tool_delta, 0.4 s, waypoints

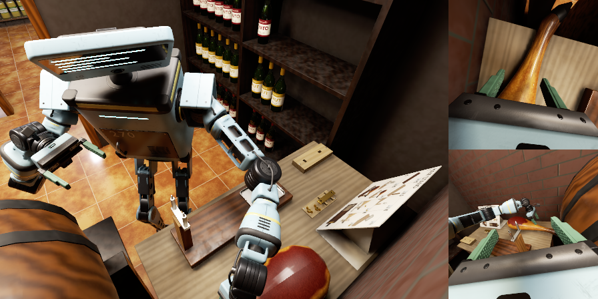R -376 509 439, 88 16 -46, -46 3 -88, 110. L 22 828 155, -21 95 -25, -60 7 79, 75. Base. Camera 942, 1 70 71, 100 -1 0

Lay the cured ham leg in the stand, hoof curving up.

R500500500500500500500 L533498523497495507500 B500500500
